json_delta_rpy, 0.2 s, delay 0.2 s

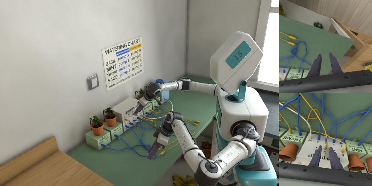R 650 -202 128, 52 -24 -82, 43 90 0, 29. L 497 231 135, 47 0 -88, 1 100 1, 31. Base. Camera 329 1154 955, 19 -88 -44, -98 -19 -6

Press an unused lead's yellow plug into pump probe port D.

{"right": {"position": {"x": -34.3, "y": -5.9, "z": -1.6}, "rotation": {"roll": 0.2, "pitch": 0.9, "yaw": 14.1}}}
